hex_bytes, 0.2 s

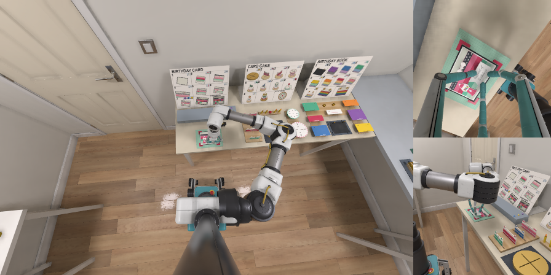R 43 954 347, 0 100 1, 9 1 -100, 29, tips 0 -22 199, 16 12 199, -16 12 199. Base. Camera 985, 0 93 36, 100 0 0

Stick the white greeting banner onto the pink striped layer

80480C8297F6800803EB6800800800800800800800800800800800800
